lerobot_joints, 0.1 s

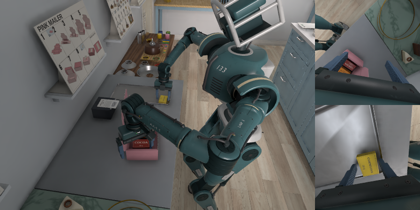R joints 49 83 -82 124 69 -61 -27, 304 -328 23, 3 10 -99, -95 31 0, 65. L joints 93 52 -86 96 93 -97 -22, 483 266 235, -1 1 -100, 92 39 0, 110. Torso joints 419. Base. Camera 466 807 869, -9 -78 -62, -99 11 0
{"right_j1.pos": 49.4, "right_j2.pos": 82.6, "right_j3.pos": -82.4, "right_j4.pos": 124.3, "right_j5.pos": 69.2, "right_j6.pos": -61.1, "right_j7.pos": -26.7, "right_grip.pos": 59, "left_j1.pos": 93.2, "left_j2.pos": 51.6, "left_j3.pos": -85.7, "left_j4.pos": 95.9, "left_j5.pos": 92.7, "left_j6.pos": -97.1, "left_j7.pos": -22.3, "left_grip.pos": 100, "t1.pos": 419.1, "forward.pos": 0.0, "left.pos": 0.0, "turn_left.pos": 0.0}

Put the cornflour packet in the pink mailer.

{"right_j1.pos": 49.0, "right_j2.pos": 82.3, "right_j3.pos": -82.6, "right_j4.pos": 124.0, "right_j5.pos": 68.6, "right_j6.pos": -60.5, "right_j7.pos": -26.5, "right_grip.pos": 59, "left_j1.pos": 93.2, "left_j2.pos": 51.6, "left_j3.pos": -85.7, "left_j4.pos": 95.9, "left_j5.pos": 92.7, "left_j6.pos": -97.1, "left_j7.pos": -22.3, "left_grip.pos": 100, "t1.pos": 419.1, "forward.pos": 0.0, "left.pos": 0.0, "turn_left.pos": 0.0}
